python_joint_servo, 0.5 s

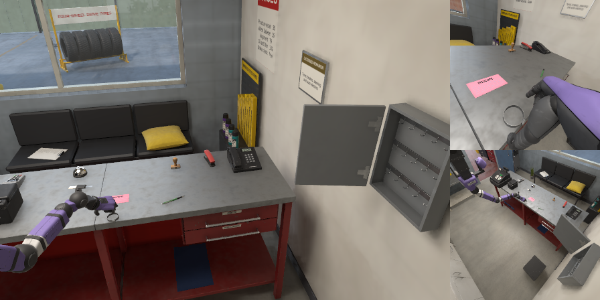R joints 21 34 66 23 -53 28, 650 -301 80, 38 11 -92, 41 -91 6, 51, tips 15 -1 122, 15 95 121, 6 36 87, -9 31 78, -18 32 71. Torso joints 406. Base. Camera -723 -632 1123, 86 -17 -48, -20 -98 -1
arm.servo_j([0.358, 0.586, 1.146, 0.404, -0.921, 0.494])
arm.gripper.move(0.051)
arm.move_thumb(0.015, -0.001, 0.122)
arm.move_index(0.015, 0.095, 0.121)
arm.move_middle(0.006, 0.036, 0.087)
arm.move_ring(-0.009, 0.031, 0.078)
arm.move_little(-0.018, 0.032, 0.071)
torso.move(0.406)
base.move(0.000, 0.000, 0.000)

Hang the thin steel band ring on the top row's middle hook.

arm.servo_j([0.380, 0.668, 0.978, 0.436, -0.894, 0.558])
arm.move_index(0.016, 0.094, 0.121)
